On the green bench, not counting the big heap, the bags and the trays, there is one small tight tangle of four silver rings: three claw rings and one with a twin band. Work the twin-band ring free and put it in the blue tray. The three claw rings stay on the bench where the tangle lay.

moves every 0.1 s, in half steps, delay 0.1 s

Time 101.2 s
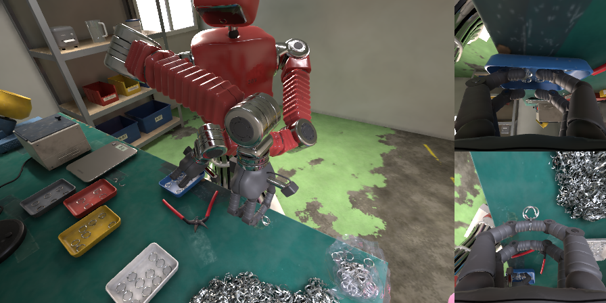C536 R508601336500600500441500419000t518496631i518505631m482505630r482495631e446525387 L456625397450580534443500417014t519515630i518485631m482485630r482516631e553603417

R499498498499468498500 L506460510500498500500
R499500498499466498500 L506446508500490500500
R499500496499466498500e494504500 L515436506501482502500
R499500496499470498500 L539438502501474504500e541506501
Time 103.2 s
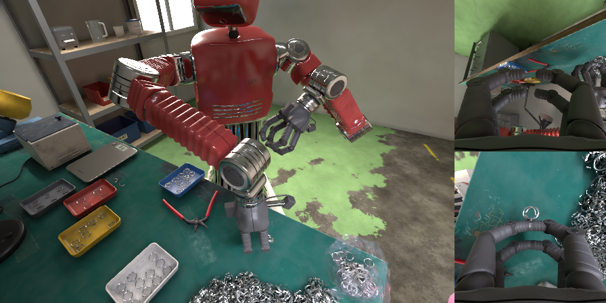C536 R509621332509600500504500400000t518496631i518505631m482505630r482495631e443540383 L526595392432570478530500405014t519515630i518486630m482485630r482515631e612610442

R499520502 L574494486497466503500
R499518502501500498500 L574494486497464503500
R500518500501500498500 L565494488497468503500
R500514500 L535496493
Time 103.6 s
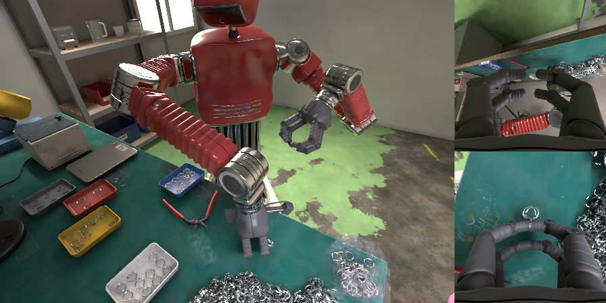C536 R510626332510599500504500400000t518496631i518505631m482505630r482495631e443543382 L542594388438568461553500415014t519515630i518486630m482485630r482515631e622610453

R498512501 L509498498499496502500
R499506502
R501502502
hold
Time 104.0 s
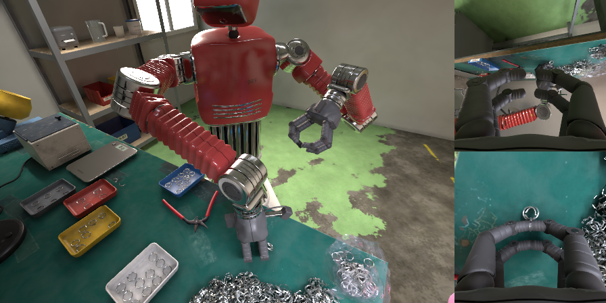C536 R509629332511599500504500400000t518496631i518505631m482505630r482495631e443545382 L547594387440567456559500420014t519515630i518486630m482485630r482515631e624610457

hold
hold
hold
R497498503t500513490i500480485m500480485r500520485e502492501
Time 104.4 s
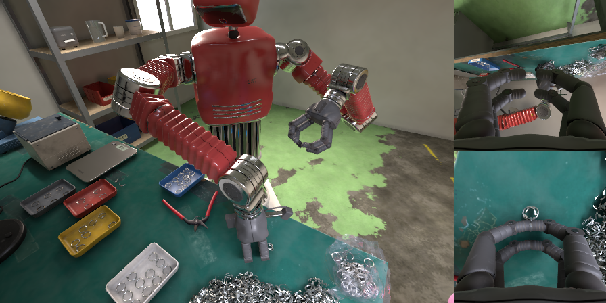C536 R510630332511599500504500400000t518496631i518505631m482505630r482495631e443545382 L547594387440567456559500420014t519515630i518486630m482485630r482515631e624610457

R497498505t500502495i500492492m500492492r500508492e500494500
R498496508t500487499i500510499m500511499r500490499e496496501
R496496507t500480502i500520500m500520500r500480500
R496498509t500481504m500519502
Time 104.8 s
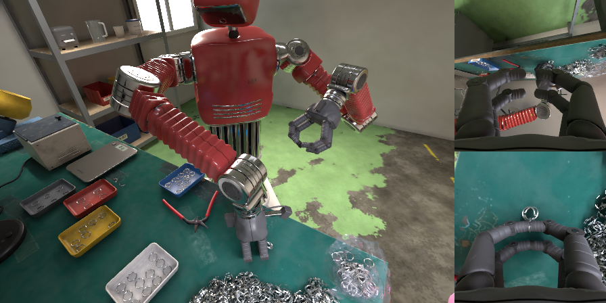C536 R509630333511599500504500400000t518494628i518504628m482506629r482494629e443544382 L547594387440567456559500419014t519515630i518486630m482485630r482515631e624610457

R498496508
R498496508t500496500
R498496508
R496496507t500500498
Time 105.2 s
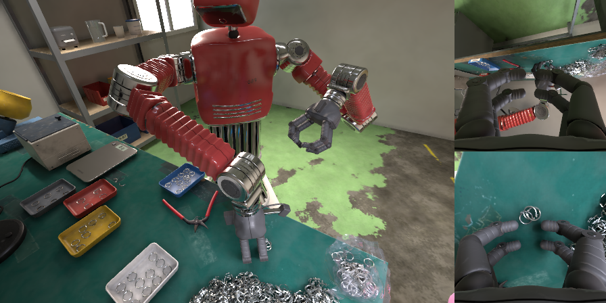C536 R509630334511599500504500400033t518475632i518524630m482524631r482476631e442543382 L547594387440567456559500419014t519515630i518486630m482485630r482515631e624610457

R496494507
R497488505500500506500
R500482500499500512500
R504482493498500514500
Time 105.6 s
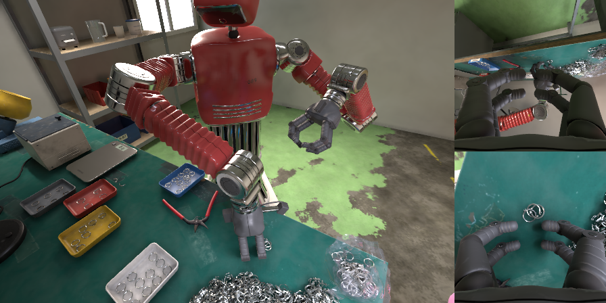C536 R508629335509600500504500400034t518475630i518524630m482525631r482475631e441542382 L547594387440567456559500419014t519515630i518486630m482485630r482515631e624610457

R505484489499500512500
R506490485500500508500
R508494486
hold
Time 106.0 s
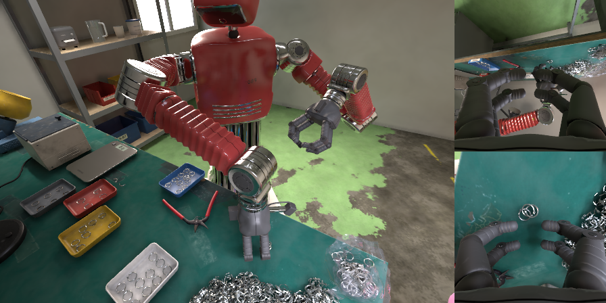C536 R509626333501600500504500400034t518475630i518524630m482525631r482475631e448541383 L547594387440567456559500419014t519515630i518486630m482485630r482515631e624610457

R501496498
hold
hold
R499498502
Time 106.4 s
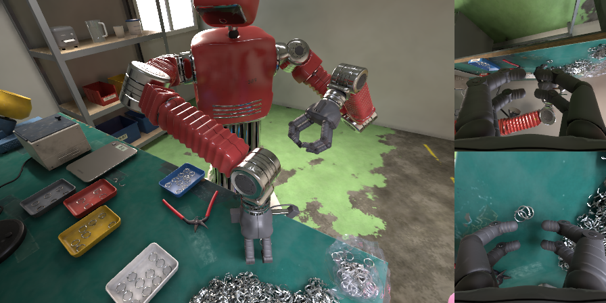C536 R509626331500600500504500400034t518475630i518524630m482525631r482475631e449542382 L547594387440567456559500419014t519515630i518486630m482485630r482515631e624610457

hold
hold
R500498500
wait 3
R507502512500514500500
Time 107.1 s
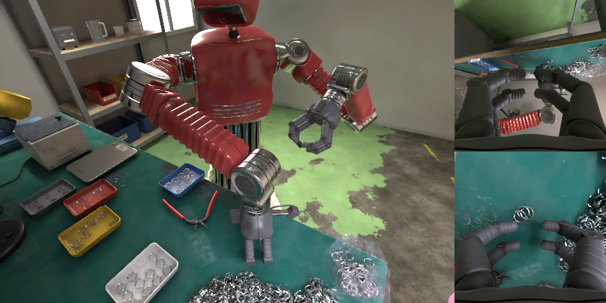C536 R509626331500600500504500400034t518475630i518524630m482525631r482475631e450543382 L547594387440567456559500419014t519515630i518486630m482485630r482515631e624610457

R515506521500528500500
R514512518500522500500
R511514513
R509512513500510500500
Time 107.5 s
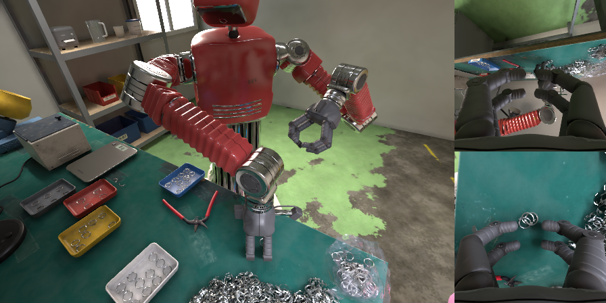C536 R512628334500600500491500400034t518475630i518524630m482525631r482475631e450542383 L547594387440567456559500419014t519515630i518486630m482485630r482515631e624610457

R511504513500518500500
R510500515500522500500
R512498518500522500500
R512496518500522500500e512486503
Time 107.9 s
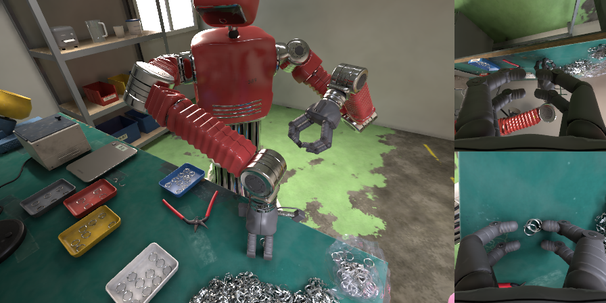C536 R514630337500600500480500402034t518475630i518524630m482525631r482475631e452543383 L547594387440567456559500419014t519515630i518486630m482485630r482515631e624610457

R510496515500524500500
R504496518500528500500
R499494518500530500500
R495492519500532500500
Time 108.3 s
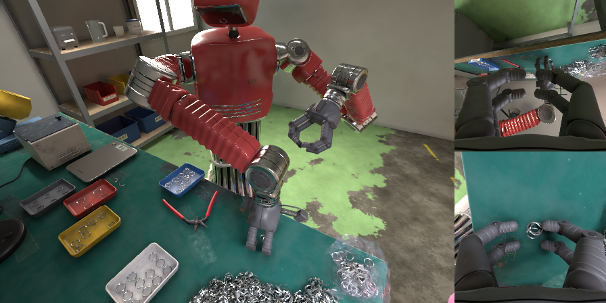C536 R516630340500600500462500407034t518475630i518524630m482525631r482475631e453540383 L547594387440567456559500419014t519515630i518486630m482485630r482515631e624610457

R495494519500532500500e483492502
R496494515500528500500e486500498
R496496514500526500500e486504498
R498496514500524500500e492498500
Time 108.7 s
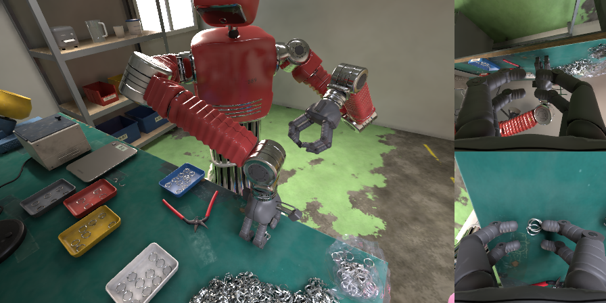C536 R515630344500600500442500419034t518475630i518524630m482525631r482475631e451538383 L547594387440567456559500419014t519515630i518486630m482485630r482515631e624610457

R498496516500522500500e498490501
R498496516500522500500
R499494512500520500500
R498482506500512500500
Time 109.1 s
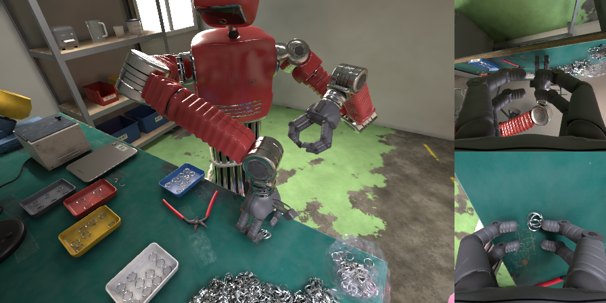C536 R515630347500600500429500430034t518475630i518524630m482525631r482475631e449536384 L547594387440567456559500420014t519515630i518486630m482485630r482515631e624610457

R499474504
R499474502
R499478502500500500500
R499484502
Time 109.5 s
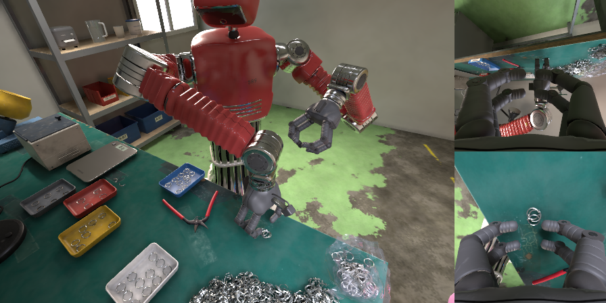C536 R514626347500600500425500434034t518475630i518524630m482525631r482475631e448534384 L547594387440567456559500419014t519515630i518486630m482485630r482515631e624610457

hold
hold
hold
R503506495500516500500t500501500i500499500m500499500r500501500
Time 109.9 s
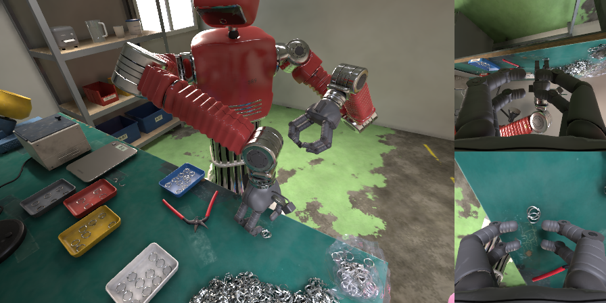C536 R514624347500600500425500434034t518475630i518524630m482525631r482475631e448533384 L547594387440567456559500419014t519515630i518486630m482485630r482515631e624610457

R507516489500532500500t500504499i500495498m500495498r500505498
R506522491500538500500t500502500i500499500m500499500r500501500
R505520495500536500500t500502500i500497500m500496499r500504499
R504514499500524500500t500500501i500501501m500501501r500499501
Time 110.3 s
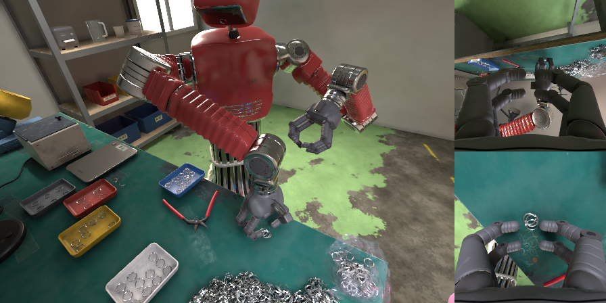C536 R515628346500600500412500452029t518477630i518522629m482522630r482477630e450535384 L547594387440567456559500419014t519515630i518486630m482485630r482515631e624610457

R502508501498510499500i500501501
R499504502e495512497
R498500501500500500500e491516496
Re495512497
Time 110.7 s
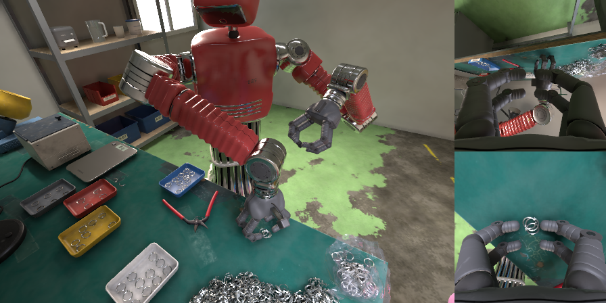C536 R516630346500600500409500459029t518477631i518523631m482523631r482477631e451537384 L547594387440567456559500419014t519515630i518486630m482485630r482515631e624610457

hold
R501496502
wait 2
R499498502
hold
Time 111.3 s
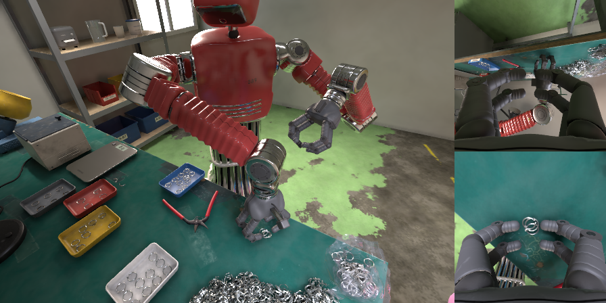C536 R516631346500600500409500459029t518477631i518523631m482523631r482477631e451538383 L547594387440567456559500419014t519515630i518486630m482485630r482515631e624610457

R499498502
hold
R499500502
hold
R499496502
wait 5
Rt500501500i500499500m500499500r500501500
Rt500505500i500495500m500495500r500505500
hold
Rt500504500i500495500m500495500r500505500
Rt500502500i500495500m500495500r500505500
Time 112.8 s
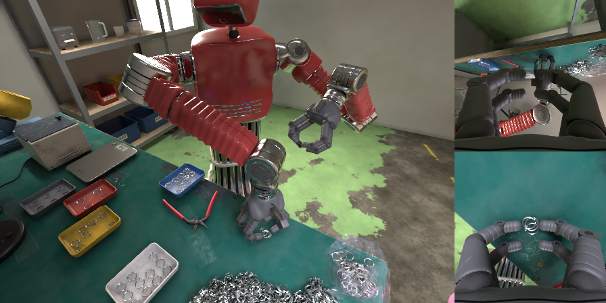C536 R516631346500600500409500459022t518481631i518519631m482520631r482480631e450538383 L547594387440567456559500419014t519515630i518486630m482485630r482515631e624610457

Rt500502500i500495500m500495500r500505500
Rt500498500i500500499m500495500r500505500
Ri500501500m500495500r500505500
Rm500495500r500505500
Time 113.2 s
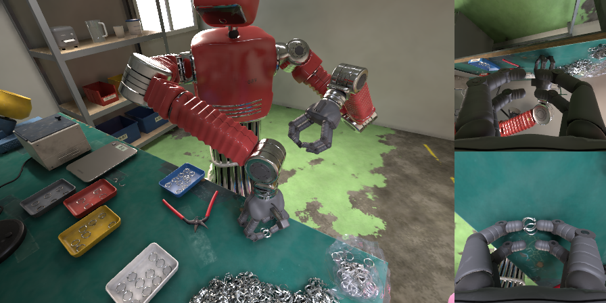C536 R516631346500600500409500459018t518482631i518517631m482514631r482486631e450538383 L547594387440567456559500419014t519515630i518486630m482485630r482515631e624610457

Rm500495500r500505500
Rt500499500m500495500r500505500
Rm500495500r500505500
Rt500503499i500498499m500499499r500501499
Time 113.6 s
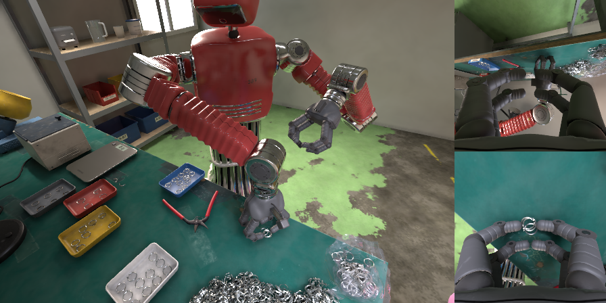C536 R516631346500600500409500459021t518480631i518517631m482508631r482491631e450538383 L547594387440567456559500419014t519515630i518486630m482485630r482515631e624610457

Rt500506499i500495498m500498498r500502498
Rm500498498r500502498
Rm500497499r500503499
hold
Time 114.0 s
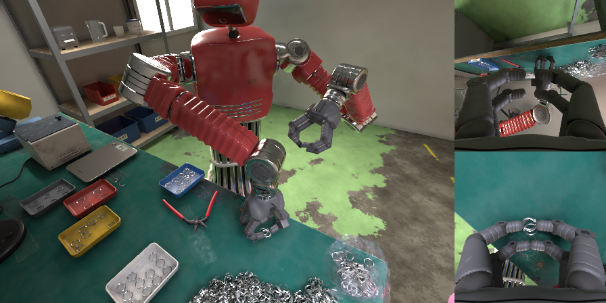C536 R516631346500600500409500459017t518483631i518516630m482507630r482493630e450538383 L547594387440567456559500419014t519515630i518486630m482485630r482515631e624610457

hold
R496498499500486500500
R491496496499470502500
R489496495499462502500
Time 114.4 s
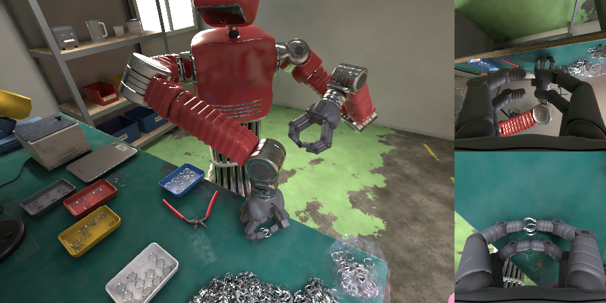C536 R516630346500600500411500455017t518483631i518516630m482506630r482493630e450539383 L547594387440567456559500419014t519515630i518486630m482485630r482515631e624610457

R489496495500462500500
R488498497500462500500
R491498496500464500500
R491498496500462500500
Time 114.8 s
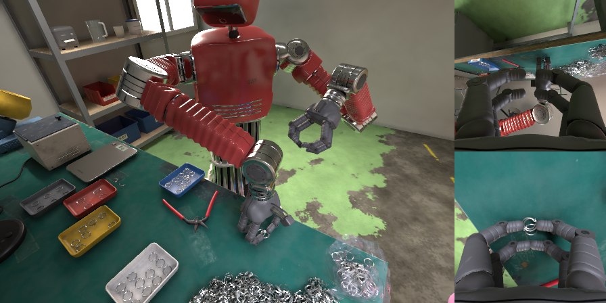C536 R513630344500600500426500432017t518484631i518516630m482506630r482493630e448540383 L547594387440567456559500419014t519515630i518486630m482485630r482515631e624610457

R489496493500462500500
R491496496500464500500
R491498494500462500500
R493498494500462500500
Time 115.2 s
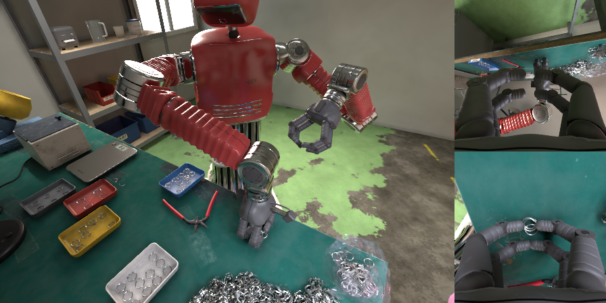C536 R511630343500600500448500415016t518484631i518516630m482506630r482493630e446542382 L547594387440567456559500419014t519515630i518486630m482485630r482515631e624610457

R491498494500462500500e496504499
R491498494500464500500e498502499
R491496494500464500500
R493498494500462500500
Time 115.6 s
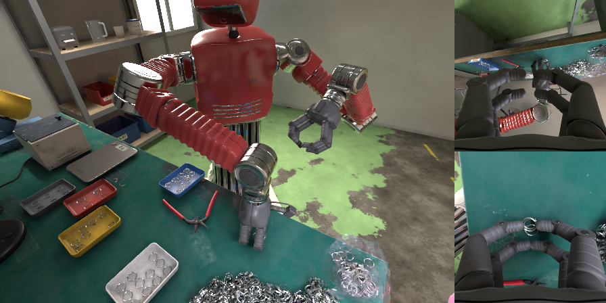C536 R510630341500600500473500404016t518484631i518516630m482506630r482493630e445543382 L547594387440567456559500419014t519515630i518486630m482485630r482515631e624610457

R494498492500462500500
R494498492500464500500
R495498495500464500500
R495498495500464500500
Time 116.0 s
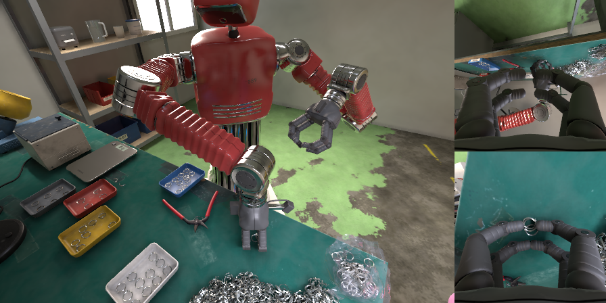C536 R509630339500600500501500400016t518484631i518516630m482506630r482493630e444544382 L547594387440567456559500419014t519515630i518486630m482485630r482515631e624610457

R496498493500462500500
R496498493500462500500
R497498495500466500500
R497498497500478500500
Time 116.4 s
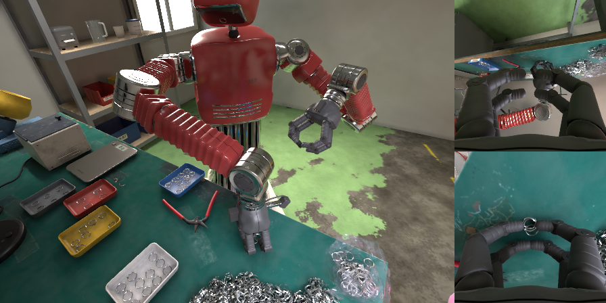C536 R508630338500600500529500404016t518484631i518516630m482506630r482493630e443546382 L547594387440567456559500419014t519515630i518486630m482485630r482515631e624609457

hold
hold
hold
R499494502
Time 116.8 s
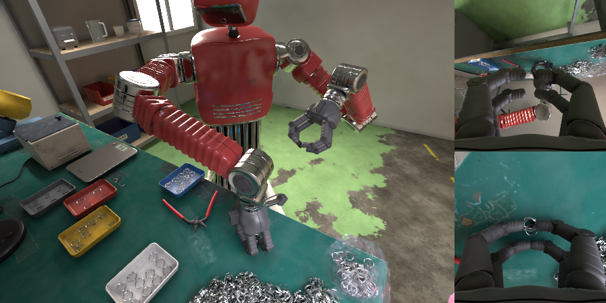C536 R507630337500600500538500408016t518484631i518516630m482506630r482493630e443547382 L547594387440567456559500419014t519515630i518486630m482485630r482515631e624609457

R499492502
R500488500
R502486501t500503499i500496499m500497499r500503499
hold
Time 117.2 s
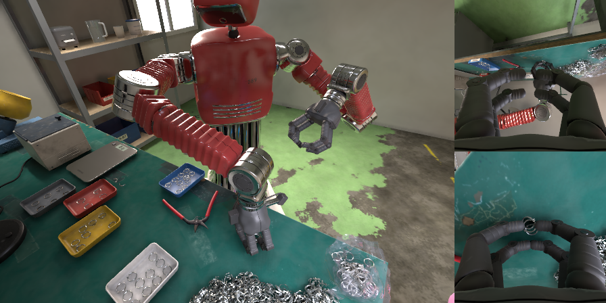C536 R507629337500600500538500407015t518484631i518515630m482506630r482493630e443546382 L547594387440567456559500419014t519515630i518486630m482485630r482515631e624610457

hold
hold
hold
R498496506498516499500
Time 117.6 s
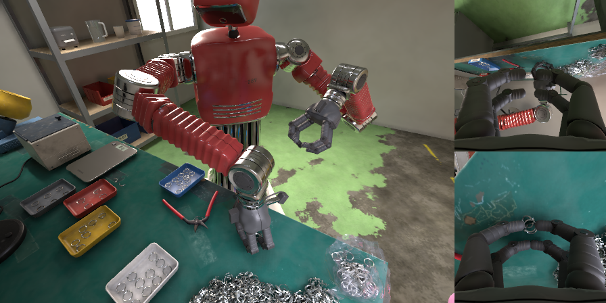C536 R507628337500600500538500407015t518485631i518515631m482506631r482494631e443546382 L547594387440567456559500419014t519515630i518486630m482485630r482515631e624609457

R500498508498530499500e500490500
R499498510500536500500e499488502
R502496509500538500500e502492501
R501496511500538500500e502492501
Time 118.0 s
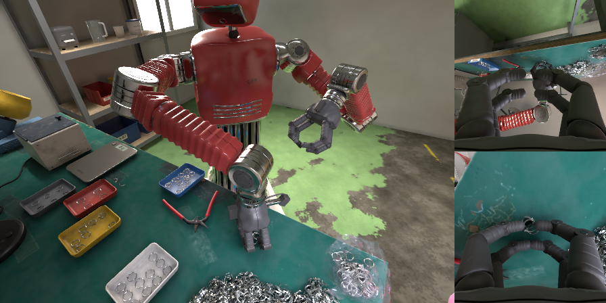C536 R508629338500600500521500402015t518485631i518515631m482506631r482494631e443544382 L547594387440567456559500419014t519515630i518486630m482485630r482515631e624610457

R501498511500538500500
R501496511500536500500
R501498511500536500500
R504498509500538500500
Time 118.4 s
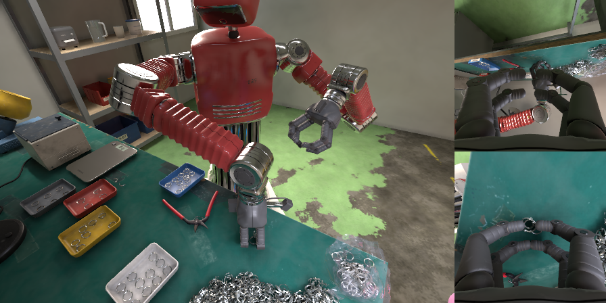C536 R508629340500600500493500400015t518485631i518515631m482506631r482494631e443543382 L547594387440567456559500419014t519515630i518486630m482485630r482515631e624610457

R504498509500536500500
R504496507500538500500
R503496505500540500500
R506496502500540500500
